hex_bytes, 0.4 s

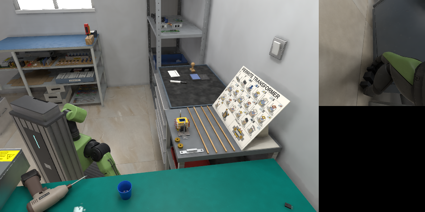R 16 1499 1054, 44 88 -16, 36 -2 93, 59, tips 15 8 124, 23 83 126, 6 83 125, -10 36 64. Base. Camera 1519, 0 54 84, 100 1 0

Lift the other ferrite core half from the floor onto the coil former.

8DC77172C77B80270287E800800800800800800800800800800800800800800800
